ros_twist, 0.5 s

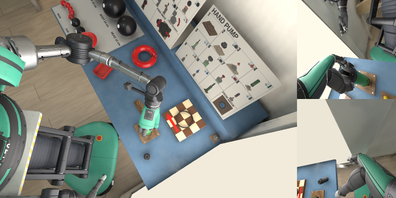R 321 -115 941, 52 55 -65, 21 -82 -52, 96, tips 15 -12 123, 21 106 124, 4 106 125, -13 107 122, -28 104 102. L 446 161 945, 1 0 -100, 17 99 1, 52, tips 15 -12 125, 23 -80 125, 6 -80 125, -10 -43 56, -22 -42 51. Camera 474 12 1759, -3 30 -95, 100 10 0

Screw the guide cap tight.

right_twist: {linear: {x: 0.000, y: 0.000, z: 0.000}, angular: {x: 0.00, y: 0.00, z: 0.00}}
right_gripper: {position: 0.096}
right_thumb: {thumb_x: 0.000, thumb_y: 0.000, thumb_z: 0.000}
right_index: {index_x: 0.000, index_y: 0.000, index_z: 0.000}
right_middle: {middle_x: 0.000, middle_y: 0.000, middle_z: 0.000}
right_ring: {ring_x: 0.000, ring_y: 0.000, ring_z: 0.000}
right_little: {little_x: 0.000, little_y: 0.000, little_z: 0.000}
left_twist: {linear: {x: -0.001, y: 0.000, z: -0.001}, angular: {x: 0.00, y: 0.01, z: -0.63}}
left_gripper: {position: 0.038}
left_thumb: {thumb_x: 0.000, thumb_y: 0.000, thumb_z: 0.000}
left_index: {index_x: 0.000, index_y: 0.000, index_z: 0.000}
left_middle: {middle_x: 0.000, middle_y: 0.000, middle_z: 0.000}
left_ring: {ring_x: 0.000, ring_y: 0.000, ring_z: 0.000}
left_little: {little_x: 0.000, little_y: 0.000, little_z: 0.000}
